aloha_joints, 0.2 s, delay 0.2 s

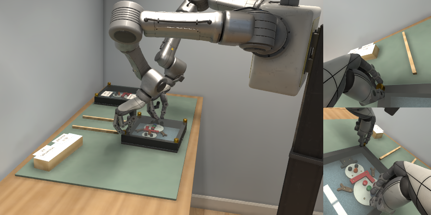R joints 102 23 -129 97 -138 12 -79, 510 14 71, -25 5 -97, 73 66 -15, 5, tips 17 40 134, 25 61 135, 7 62 136, -11 43 72. L joints 84 44 -112 104 -129 76 -41, 551 222 68, 0 0 -100, -70 -71 0, 8, tips 17 -41 134, 25 -69 136, 6 -62 134, -11 -44 63. Torso joints 808. Base. Camera -134 1256 635, 43 -83 -35, -88 -48 6
[1.465, 0.768, -1.955, 1.822, -2.255, 1.326, -0.715, 0.08, 0.017, -0.041, 0.134, 0.025, -0.069, 0.136, 0.006, -0.062, 0.134, -0.011, -0.044, 0.063, 1.775, 0.401, -2.245, 1.699, -2.406, 0.214, -1.372, 0.05, 0.017, 0.040, 0.134, 0.025, 0.061, 0.135, 0.007, 0.062, 0.136, -0.011, 0.043, 0.072, 0.808, 0.000, 0.000, 0.000]

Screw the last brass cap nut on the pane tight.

[1.475, 0.785, -1.978, 1.855, -2.329, 1.273, -0.768, 0.00, 0.018, -0.055, 0.129, 0.024, -0.059, 0.133, 0.006, -0.060, 0.133, -0.012, -0.046, 0.060, 1.767, 0.393, -2.251, 1.688, -2.406, 0.204, -1.372, 0.12, 0.017, 0.040, 0.134, 0.025, 0.061, 0.136, 0.008, 0.075, 0.141, -0.011, 0.043, 0.072, 0.808, 0.000, 0.000, 0.000]
